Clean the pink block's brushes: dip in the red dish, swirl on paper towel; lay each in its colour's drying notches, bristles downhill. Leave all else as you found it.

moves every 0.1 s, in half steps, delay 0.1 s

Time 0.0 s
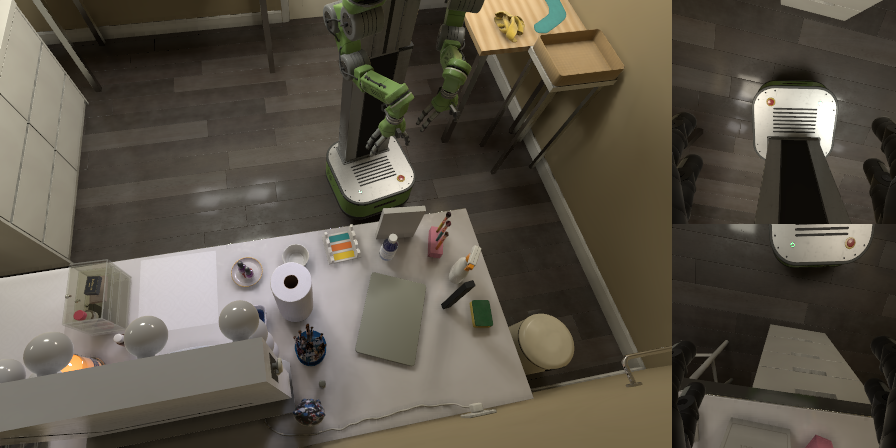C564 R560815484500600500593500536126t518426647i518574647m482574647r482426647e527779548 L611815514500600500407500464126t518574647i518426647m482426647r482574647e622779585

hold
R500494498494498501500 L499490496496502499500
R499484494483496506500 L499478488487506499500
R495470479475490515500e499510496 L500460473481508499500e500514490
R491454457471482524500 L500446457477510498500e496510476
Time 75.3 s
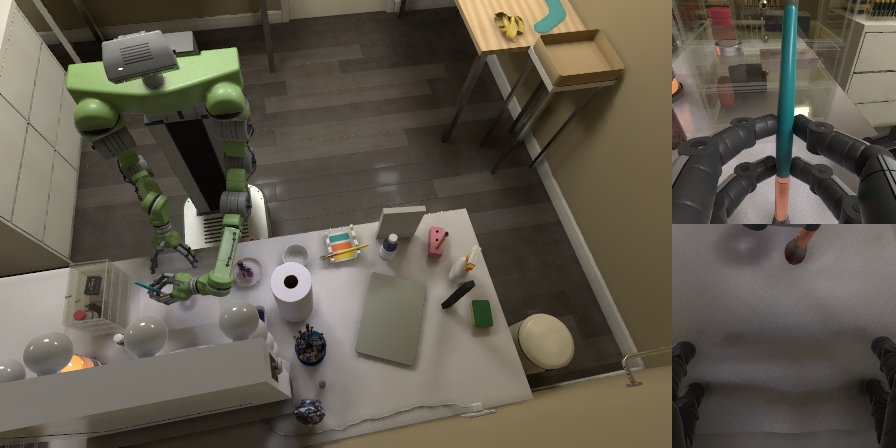C564 R361862378509582443401500485126t518426647i518574647m482573647r482427647e316845470 L356844349406534500500500600005t519511646i518490646m482489646r482511646e419831426

Rr500501501 L502500501
Rm500498501
hold
hold
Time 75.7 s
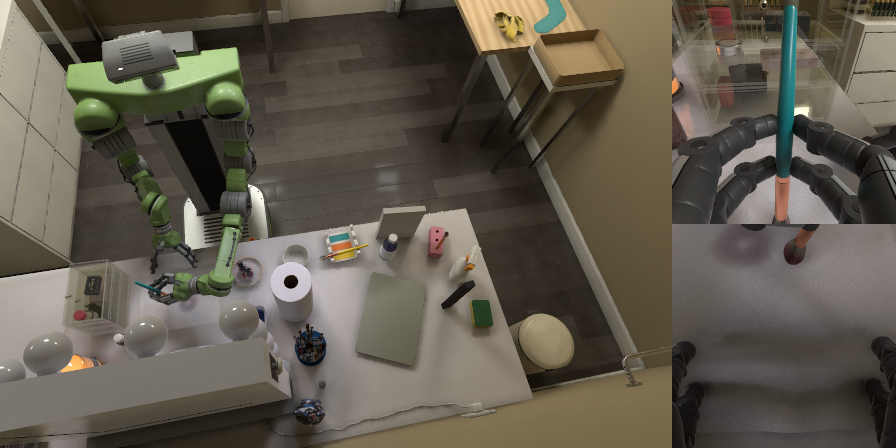C564 R361862378509582443401500485126t518426647i518574647m482573647r482426647e316845470 L356844349406534500499500600005t519511646i518490646m482489646r482511646e419831426

Rr500501500
hold
R500504502m500499500 L495500495
R500508502r500501500 L486500485
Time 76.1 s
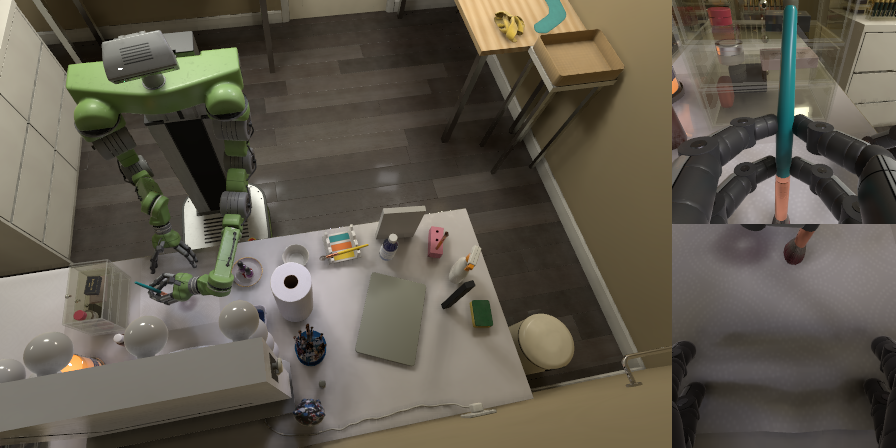C564 R361862378509582443401500485126t518426647i518574647m482573647r482426647e316845470 L356844349406534500499500600005t519511646i518490646m482489646r482511646e419831426

R500512502 L486500468
L497500453
L517500452
L538500464
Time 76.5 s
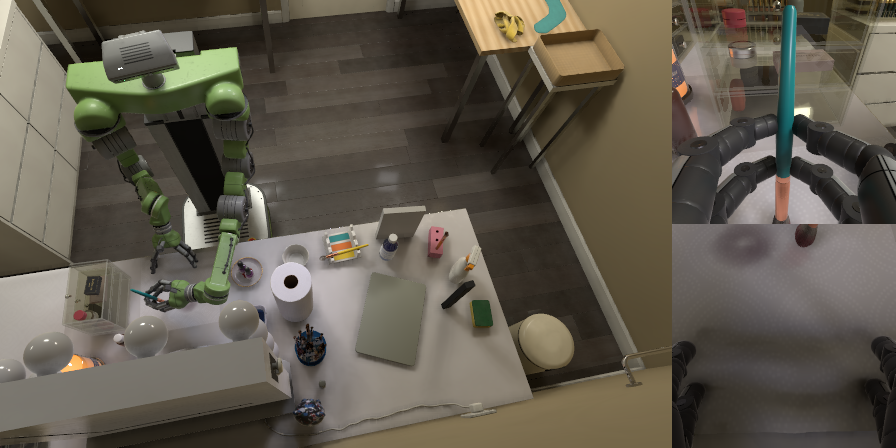C564 R361862378509581443401500485126t518426647i518574647m482574646r482426646e316845470 L355844342406534500500499600005t519511646i518490646m482489646r482511646e418827419

L551498489
L551498516
L536498538
L513498552
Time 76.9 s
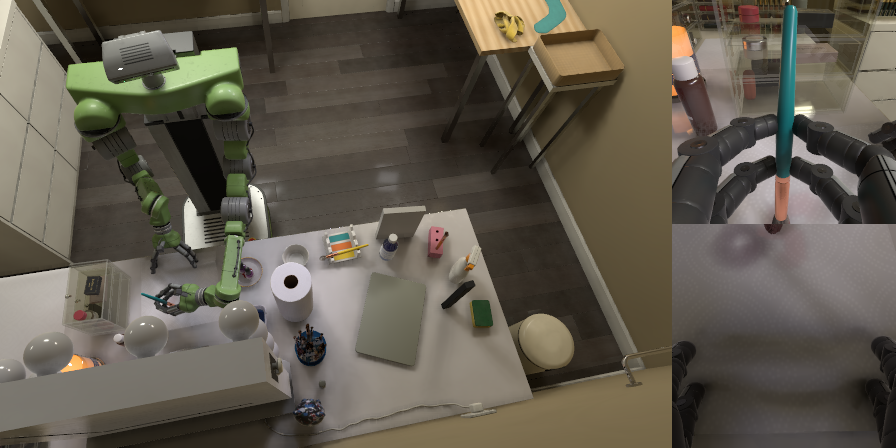C564 R361862378509582443401500485126t518426647i518574647m482574646r482426646e316845470 L364844341406534499499500600005t519511646i518490646m482489646r482511646e422825417

L486498551
L462500538
Rm500498502r500500501 L448502513
L447502486
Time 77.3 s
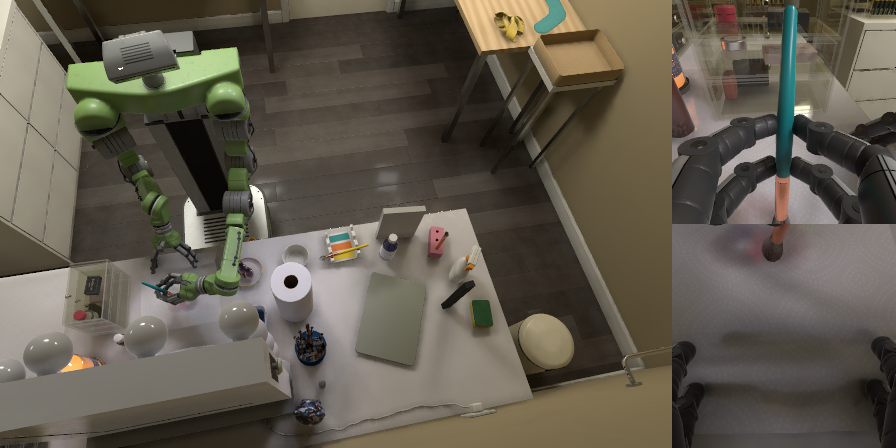C564 R361862378509582443401500485126t518426647i518574647m482574646r482426646e316845470 L361844349406534499499500600005t519511646i518490646m482489646r482511646e421830426

L464500464
Rm500498501r500501500 L488500451
L515500451
L538498464
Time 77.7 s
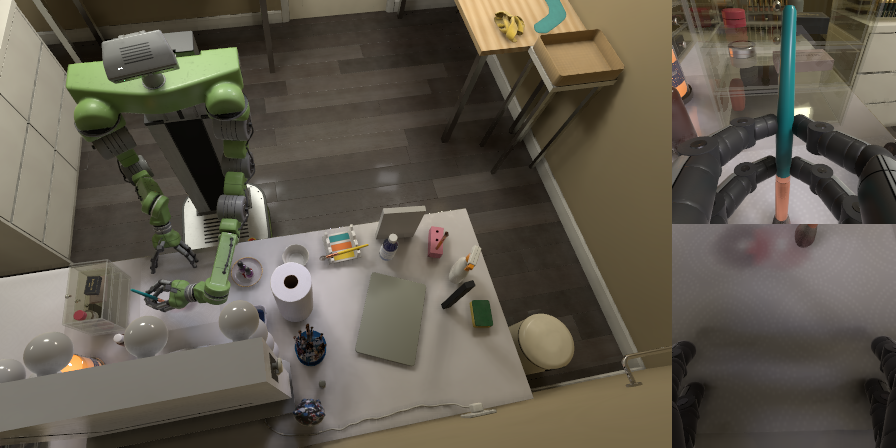C564 R361862378509582443401500485126t518426647i518574647m482574647r482426647e316845470 L355844342406534500500499600005t519511646i518490646m482489646r482511646e418827420

L550498487
Rm500498500 L551498516
L536498538
L513498552
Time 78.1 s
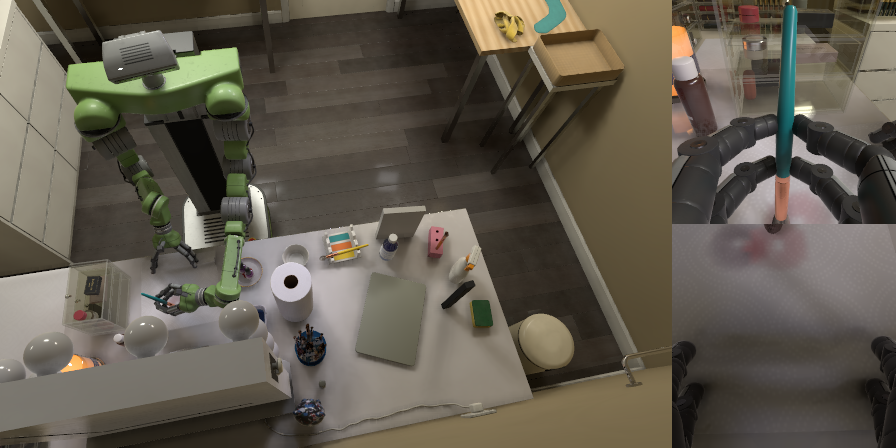C564 R362862378508582443401500485126t518426647i518574647m482574647r482426646e316845470 L365844341406534499499500600005t519511646i518490646m482489646r482511646e422824417

L486500551
Rm500497501 L460500539
L448500515
Rr500502501 L448500488
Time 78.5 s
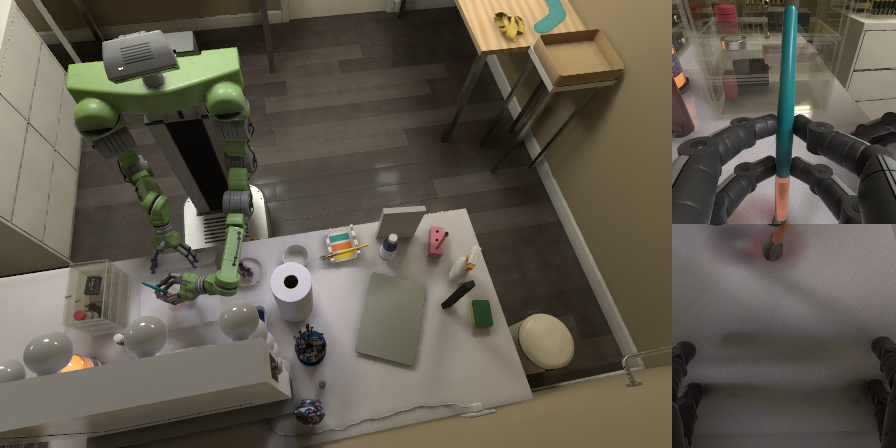C564 R361862378509582443401500485126t518426647i518574647m482574646r482426646e316845470 L360844349406534499499500600005t519511646i518490646m482489646r482511646e421830426

L464500464
L485500450
Rm500497502 L515500451
L538498464
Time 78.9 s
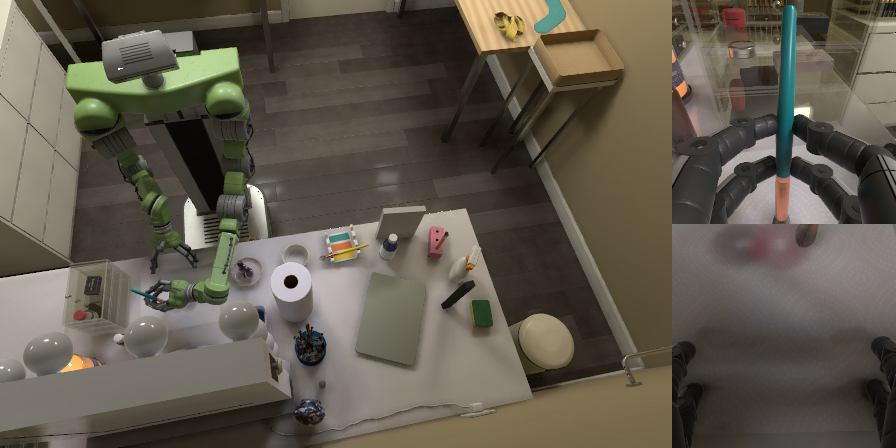C564 R361862378509582443401500485126t518426647i518574647m482574646r482425646e316845470 L354844342406534500500499600005t519511646i518490646m482489646r482511646e418826420

L552498487
L551498516
Rr500503501 L536498538
L513498552
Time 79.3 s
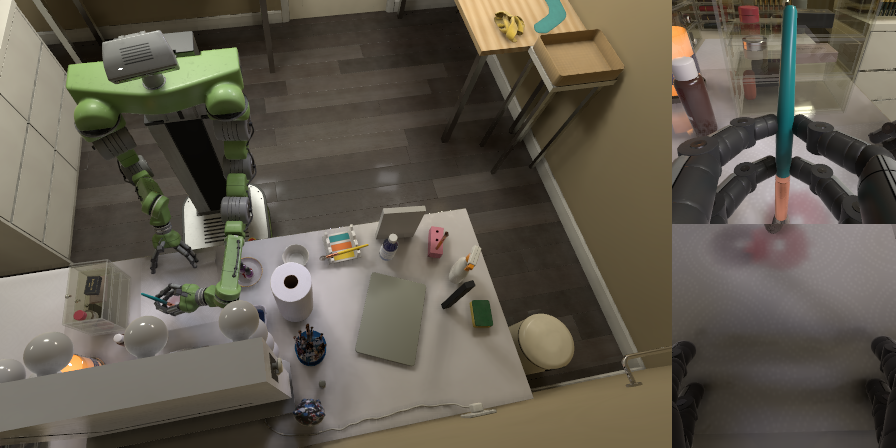C564 R362862378509582443401500485126t518426647i518574647m482575647r482426646e316845470 L364844341406534499499500600005t519511646i518490646m482489646r482511646e422824417

L486500551
R499510502m500496501 L460500539
L448500515
Rr500502502 L448502488
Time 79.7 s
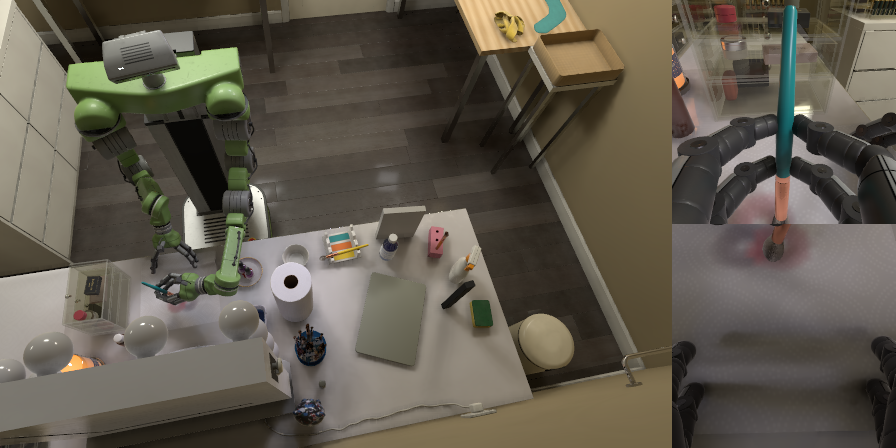C564 R362862378509582443401500485126t518426647i518574647m482575646r482426646e316845470 L360844349406534499499500600005t519511646i518490646m482489646r482511646e421830426

L464500464
Rm500496502r500503502 L487500450
L515500451
L538498464
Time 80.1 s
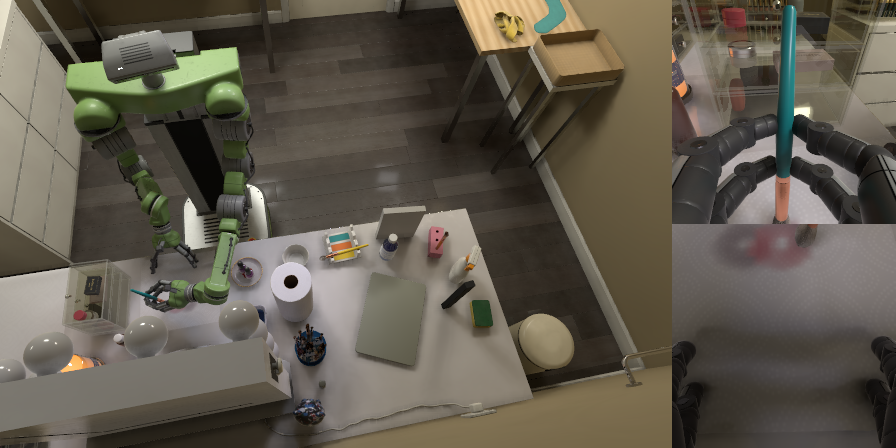C564 R361862378509582443401500485126t518426647i518574647m482574646r482425647e316845470 L355844342406534500500500600005t519511646i518490646m482489646r482511646e418826420

L553498489
L553498516
L536498538
Rr500503500 L513498552
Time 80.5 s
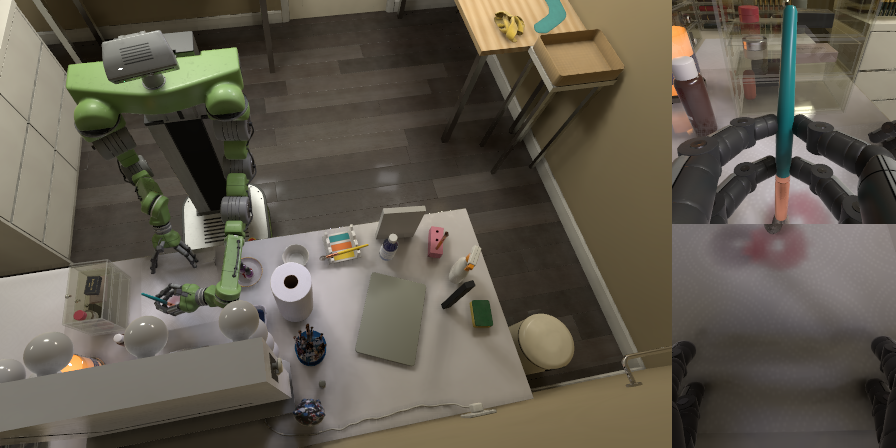C564 R361862378509582443401500485126t518426647i518574647m482574647r482426647e316845470 L365844341406534499499500600005t519511646i518490646m482489646r482511646e422824417

L486500551
L460500539
Rm500495502 L448500513
L447502486
